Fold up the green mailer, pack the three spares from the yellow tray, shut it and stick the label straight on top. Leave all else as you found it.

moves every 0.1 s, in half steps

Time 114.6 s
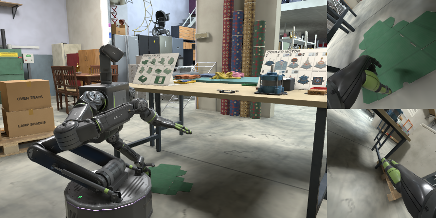C510 R504587524516598505593483532030t556604574i526643597m504653602r482645597l460623585e412564475 L461727708498600493468493406047t515496626i515412624m506456574r490460566l479461560e410620665

Lt500499497i501511484
Lt500495492i500503492
Lt501489484i501503494
Lt500490484
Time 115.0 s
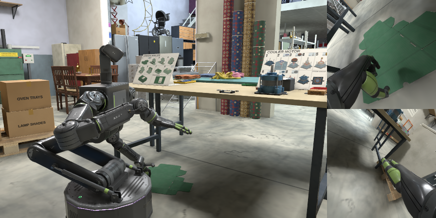C510 R504587524516598505593483532030t556604574i526643597m504653602r482645597l460623585e412564475 L461727708498600493468493406035t516489617i516421609m506456574r490460566l479461560e410620665

Lt500490498i501507497m500500499r500500499l500500499
Lt499504504i499500500m501500500r500500501l501500500
Lt500501499i499500500m500500501r500500501
Lt500501493i499497500m500500501
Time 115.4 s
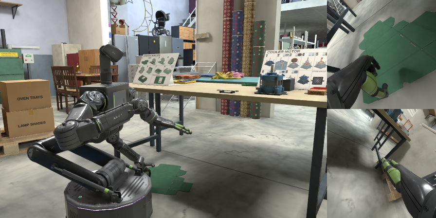C510 R504587524516598505593483532030t556604574i526643597m504653602r482645597l460623585e412564475 L461727708498600493468493406030t516485613i516424607m506456574r490460566l479461560e410620665

hold
Lt500499497i500499500
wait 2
Li504507504
hold
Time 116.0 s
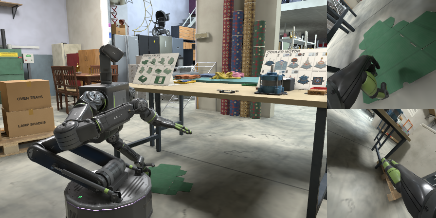C510 R504587524516598505593483532030t556604574i526643597m504653602r482645597l460623585e412564475 L461727708498600493468493406028t516483607i517424609m506456575r490460566l479461560e410620665

Li504507503
Li503485503
Li502485503
Li501485502
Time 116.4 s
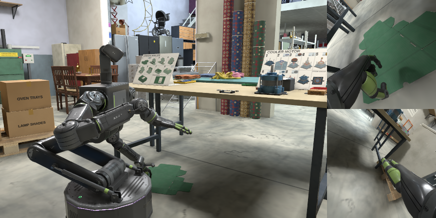C510 R504587524516598505593483532030t556604574i526643597m504653602r482645597l460623585e412564475 L461727708498600493468493406031t516483607i522417614m506456575r490460566l479461560e410620665

Li501485500
Li501487500
Li500490500
Li500494501
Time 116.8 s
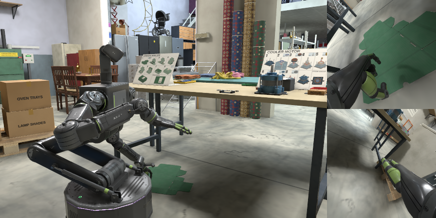C510 R504587524516598505593483532030t556604574i526643597m504653602r482645597l460623585e412564475 L461727708498600493468493406039t516483607i523403614m506456575r490460566l479461560e410620665

Li500495501
Li500495501
Li500495500
Li500495500e496496520
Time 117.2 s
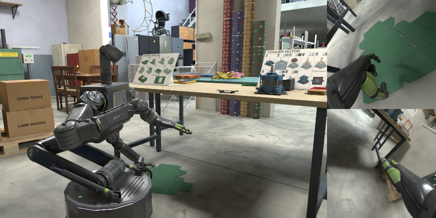C510 R504587524516598505593483532030t556604574i526643597m504653602r482645597l460623585e412564475 L461727708498600493468493406043t516483607i523395616m506456575r490460566l479461560e410620665

L500500498i500495500e493490541
L500500498i500495500e494488551
Li500495500e498488554
L500500498i501495500e502488554
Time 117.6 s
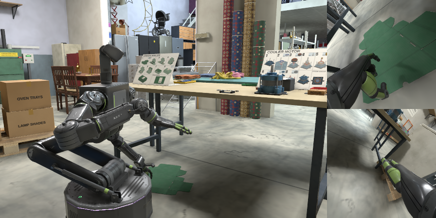C510 R504587524516598506593483532030t556604574i526643597m504653602r482645597l460623585e412564475 L462727708498600494468494405046t516483607i523388616m506456575r490460566l479461560e409618675

L498500498i501495500e506486554
Li501495499e510486553
L498500500498500502500i500495498e516486553
Li500494498e520486553
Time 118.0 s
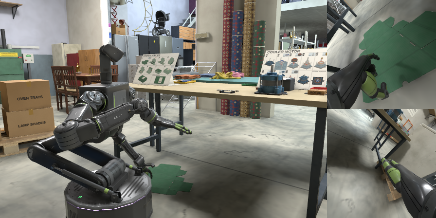C510 R504587524516598505593483532030t556604574i526643597m504653602r482645597l460623585e412564475 L461727708498600494468494405050t516483607i524381615m506456575r490460566l479461560e411615687

L498502498e524488546
L498506496i500496499e518496523
L497512492502500500500i500496498e510506497
L497514488i500495497
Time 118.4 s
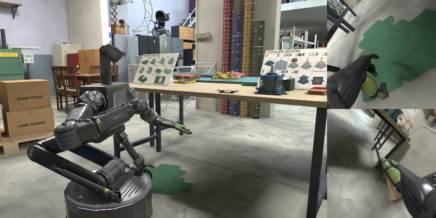C510 R504587524516598505593483532030t556604574i526643597m504653602r482645597l460623585e412564475 L461728707498600494468494405053t516483607i524374612m506456575r490460566l479461560e415614692

L497514488502500500500i501495497
L497514488504500500500
L495516486504500500500i500497498
L497516488i500498499
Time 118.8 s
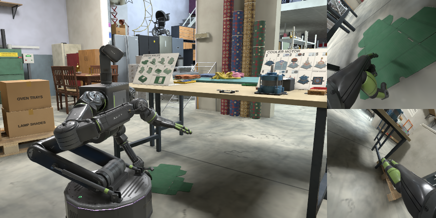C510 R504587524516598505593483532030t556604574i526643597m504653602r482645597l460623585e412564475 L460732705498600497468496405055t516483607i525369609m506456575r490460566l479461560e417617688

L497514490502500498500
L495514488504500498500
L497516488
L497516488502500500500
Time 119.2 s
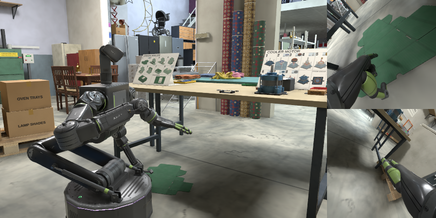C510 R504587524516598505593483532030t556604574i526643597m504653602r482645597l460623585e412564475 L459735702500600499468499405056t516483607i525367608m506456575r490460566l479461560e419619684

L495514488504498500500
L498508494
L500502498
hold
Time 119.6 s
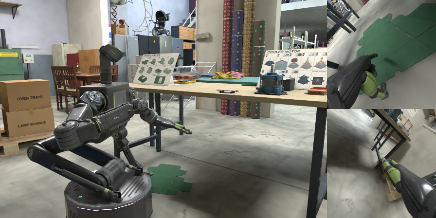C510 R504587524516598505593483532030t556604574i526643597m504653602r482645597l460623585e412564475 L459737701500600500469500405056t516483607i525367609m506456575r490460566l479461560e421620681

hold
L502514504504500500500
L504528506506500498500
L502528502
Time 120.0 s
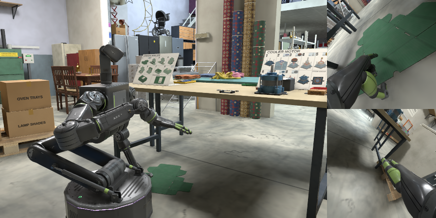C510 R504587524516598505593483532030t556604574i526643597m504653602r482645597l460623585e412564475 L459740701501600503469503405056t516483607i525367609m506456575r490460566l479461560e426622678

L500518500502500500500
L500508502
hold
hold
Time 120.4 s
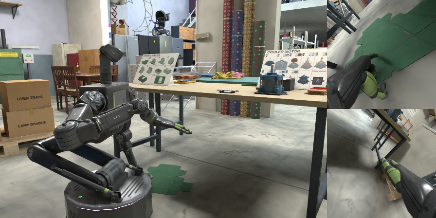C510 R504587524516598506593483532030t556604574i526643597m504653602r482645597l460623585e412564475 L459742701501600503468503405056t515483606i525367608m506456575r490460566l479461560e429623676

L503504508
L503504514
L506502520
L506504524i500500499
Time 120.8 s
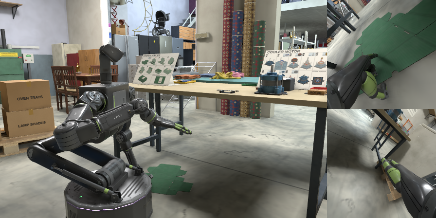C510 R504587524516598506593483532030t556604574i526643597m504653602r482645597l460623585e412564475 L460742702501600502468502405057t515484607i525367608m506456575r490460566l479461560e430623677

L505504516
Li501499499
hold
hold
Li498507506
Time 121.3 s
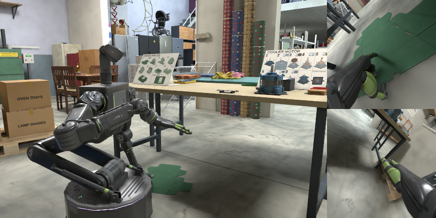C510 R504587524516598506593483532030t556604574i526643597m504653602r482645597l460623585e412564475 L460742703501600502468502405058t515484607i525366607m506456575r490460566l479461560e430623677

hold
Li498508506
Li498510507
Li498510507
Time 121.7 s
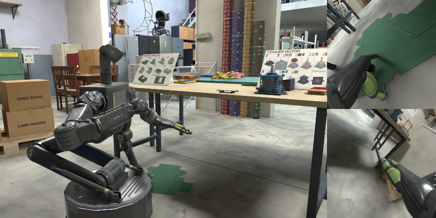C510 R504587524516598506593483532030t556604574i526643597m504653602r482645597l460623585e412564475 L460742703501600502468503405057t515485607i524370610m506456575r490460566l479461560e430623677

hold
hold
Li498509506
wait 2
L503506510
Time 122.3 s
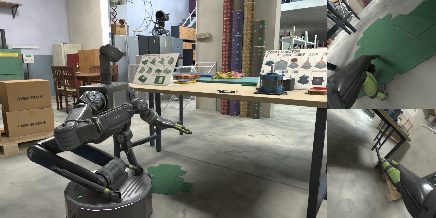C510 R504587524516598506593483532030t556604574i526643597m504653602r482645597l460623585e412564475 L460742704501600503468503405057t515485607i524371611m506456575r490460566l479461560e430623677

L503506514
L503506518
L506506520
L503506514
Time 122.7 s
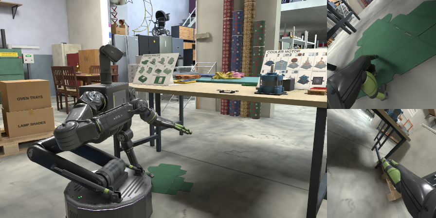C510 R504587524516598506593483532030t556604574i526643597m504653602r482645597l460623585e412564475 L461742705501600503468504405056t515485607i523372612m506456575r490460566l479461560e431623677

L503506512
hold
hold
hold
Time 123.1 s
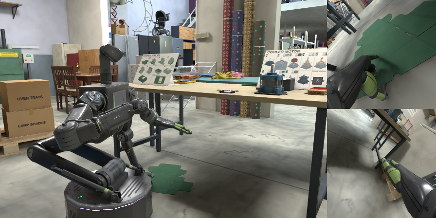C510 R504587524516598506593483532030t556604574i526643597m504653602r482645597l460623585e412564475 L461742706501600503468504405056t515485607i523372612m506456575r490460566l479461560e432623678

L501504508498500502500
L501502508494500502500
L501500508492500505500
L500498506490500505500e494492523
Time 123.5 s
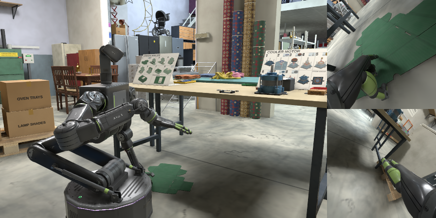C510 R504587524516598506593483532030t556604574i526643597m504653602r482645597l460623585e412564475 L461741707500600501468501405056t516485608i523372612m506456575r490460566l479461560e430623679

L500498506486500505500
L500496504484500505500
L498494504485500507500
L500494504483500507500
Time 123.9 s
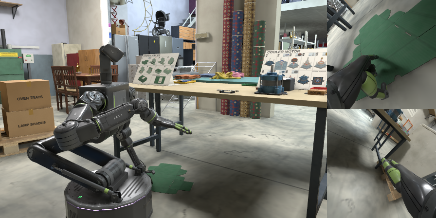C510 R504587524516598506593483532030t556604574i526643597m504653602r482645597l460623585e412564475 L462739708497600493468493405054t516484607i523373613m506456575r490460566l479461560e427621684

L498496502483500507500
L498496500482500505500
L498500498486500505500
hold
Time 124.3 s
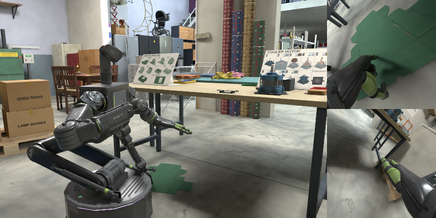C510 R504587524516598506593483532030t556604574i526643597m504653602r482645597l460623585e412564475 L462738708495599486469485406053t516483607i522374614m506456575r490460566l479461560e425618689

hold
hold
L496494496
L496482496496500502500
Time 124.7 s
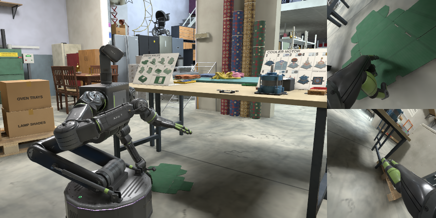C510 R504587524516598505593483532030t556604574i526643597m504653602r482645597l460623585e412564475 L462737708495599485469484406051t516483607i522377616m506456575r490460566l479461560e424618690

L498476500504500500500i499505503
L502476506514500495500
L503486508519500492500
L501496508519500492500
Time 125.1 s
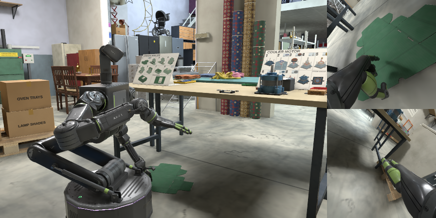C510 R504587524516598505593483532030t556604574i526643597m504653602r482645597l460623585e412564475 L462733709499600496468496405050t516483607i521380618m506456575r490460566l479461560e420617690

L502500504514500495500
hold
hold
hold
Lt501502505i495523507
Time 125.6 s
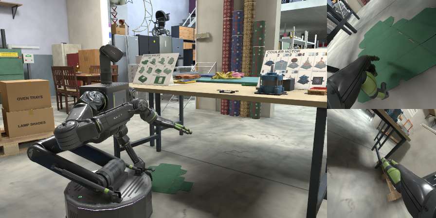C510 R504587524516598505593483532030t556604574i526643597m504653602r482645597l460623585e412564475 L462733710500600500468500405050t516483607i521380618m506456575r490460566l479461560e420618687

Lt501507514i494528508
Lt498513516
Lt499510510
Lt499507504
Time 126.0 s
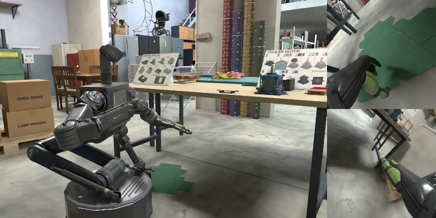C510 R504587524516598505593483532030t556604574i526643597m504653602r482645597l460623585e412564475 L462733710500600500468500405049t516496623i515408626m506456575r490460566l479461560e420618687

hold
Lt501501501
Lt500501500
hold
Lt499498499i499503498
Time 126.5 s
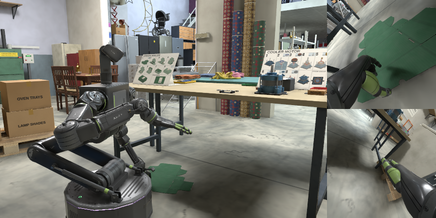C510 R504587524516598505593483532030t556604574i526643597m504653602r482645597l460623585e412564475 L462733710500600500468500405051t516498624i515408626m506456575r490460566l479461560e420618687

Lt500494493i500510488
Lt500494493i500505493
Lt499497493i500503492
Lt500497495i500500499
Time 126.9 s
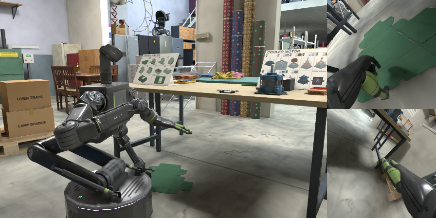C510 R504587524516598505593483532030t556604574i526643597m504653602r482645597l460623585e412564475 L462733710500600500468500405040t515491617i515416617m506456575r490460566l479461560e420618687

Lt500493499i500506499m500500499r500500499l500500499
Lt500498496i500501498m500500499r500499500l499500500
Lt500496499i500503499r500500499l500500499
Lt500492499i501507499m500500497r500500497l500500498
